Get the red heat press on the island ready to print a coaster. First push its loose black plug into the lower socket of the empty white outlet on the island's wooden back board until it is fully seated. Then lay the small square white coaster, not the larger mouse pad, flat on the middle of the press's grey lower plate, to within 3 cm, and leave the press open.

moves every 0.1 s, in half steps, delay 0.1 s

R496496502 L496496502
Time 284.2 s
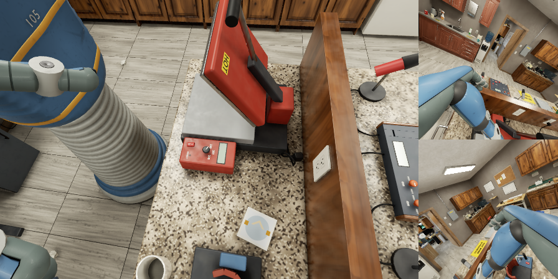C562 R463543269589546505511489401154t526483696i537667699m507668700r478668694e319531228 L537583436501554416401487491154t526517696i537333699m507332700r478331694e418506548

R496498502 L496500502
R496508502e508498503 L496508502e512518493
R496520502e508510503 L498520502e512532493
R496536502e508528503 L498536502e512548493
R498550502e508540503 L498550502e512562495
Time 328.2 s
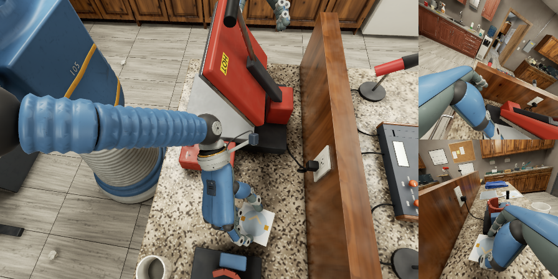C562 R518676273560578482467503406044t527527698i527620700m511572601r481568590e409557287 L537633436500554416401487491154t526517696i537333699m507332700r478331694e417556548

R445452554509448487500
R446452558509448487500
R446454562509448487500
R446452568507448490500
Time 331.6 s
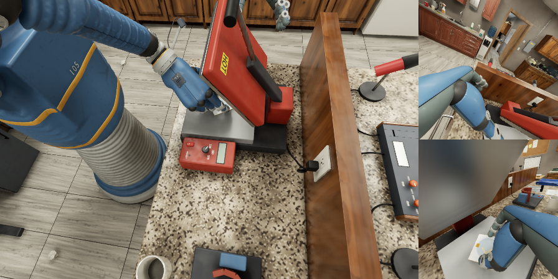C562 R499668378555581521537500407044t527527698i527620700m511572601r481569590e412539330 L537633436501554416401487491154t526517696i537333699m507332700r478331694e418555547

Rt500497500i500506500m500496513r500498510
Rt500496500i500506500m500498512r500499509
Rm500501509r500499508
hold
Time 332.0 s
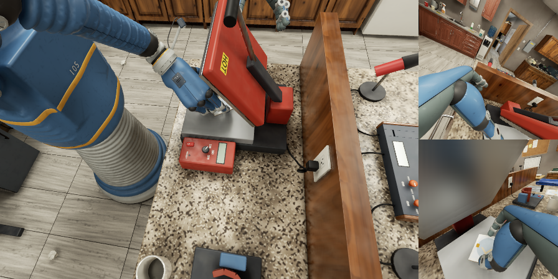C562 R499668378555581521537500407048t527524698i527626700m511568616r482565603e412539330 L537633436501554416401487491154t526517696i537333699m507332700r478331694e418555547

hold
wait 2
R496494498t500498500i500502500
R494482498t500494500i500506500
R490466501
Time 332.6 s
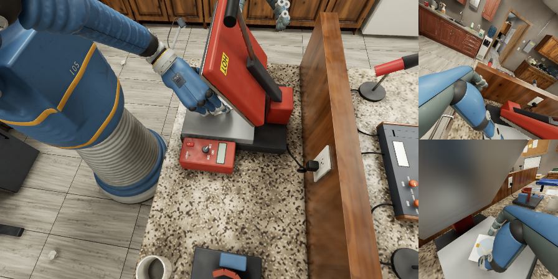C562 R499668378555581521537500407051t527522698i527628700m511570619r482564607e411539330 L537633436501554416401487491154t526517696i537333699m507332700r478331694e418555547

R473448510
R451438519
R418436535
R393438547
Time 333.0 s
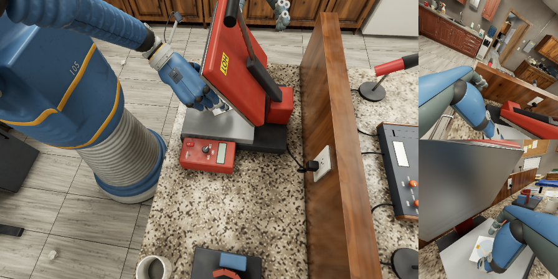C562 R496663379555581522537500407058t527517698i527632700m511570620r482564607e408535330 L537633436500554416401487491154t526517696i537333699m507332700r478331694e418555547

R373444554
R365450559
R367454558
R373456556
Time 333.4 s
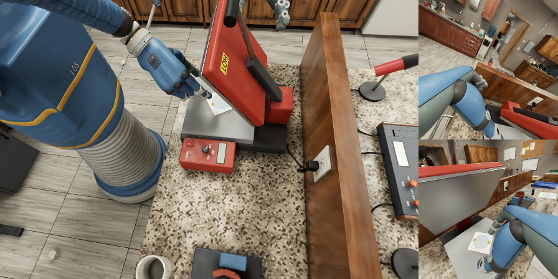C562 R477653388556580521536500407058t527517698i527632700m511570620r482564607e399525336 L537633436500554416401487491154t526517696i537333699m507332700r478331694e418556547

R389462547
R408470538
R439480524
hold
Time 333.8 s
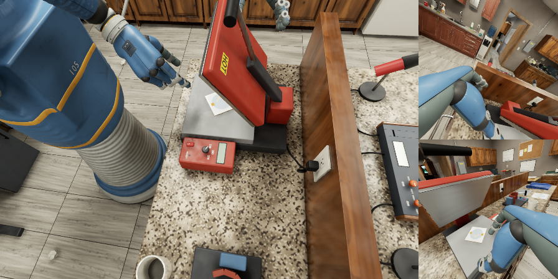C562 R461648395556580521536499407058t527517698i527632700m511570620r482564607e393520341 L537633436500554416401487491154t526517696i537333699m507332700r478331694e418556547

hold
R494498500
hold
hold
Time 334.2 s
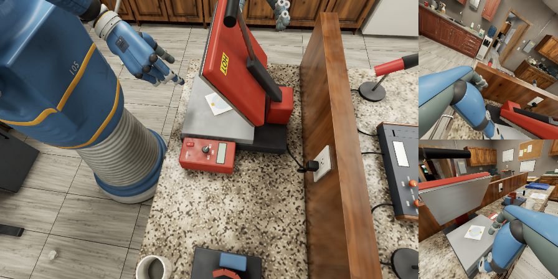C562 R459647397555581521536500407058t527517698i527632700m511570620r482564607e393520341 L537633436500554416401487491154t526517696i537333699m507332700r478331694e418556547

hold
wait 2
R498496500
hold
hold
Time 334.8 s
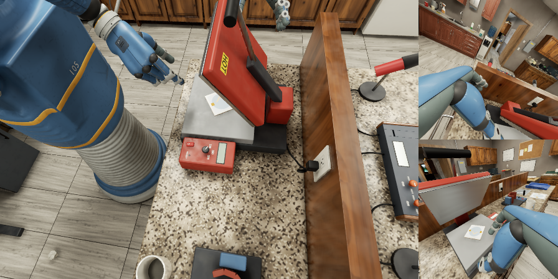C562 R459647397555581521536500407058t527517698i527632700m511570620r482564607e393520341 L537633436501554416401487491154t526517696i537333699m507332700r478331694e418556547

hold
hold
hold
hold
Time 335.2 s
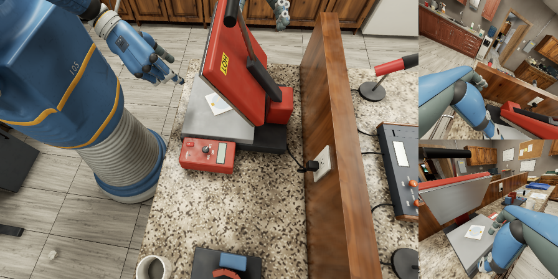C562 R459647397555581521536500407058t527517698i527632700m511570620r482564607e393520341 L537633436501554416401487491154t526517696i537333699m507332700r478331694e418556547

hold
hold
hold
hold
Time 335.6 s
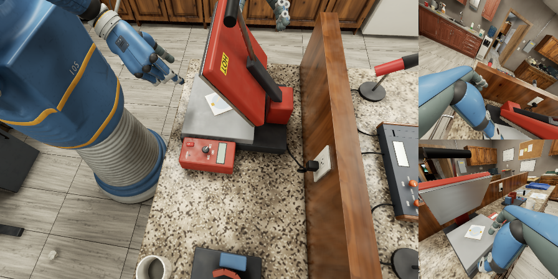C562 R459647397555581521537500407058t527517698i527632700m511570620r482564607e393520341 L537633436501554416401487491154t526517696i537333699m507332700r478331694e418556547

done
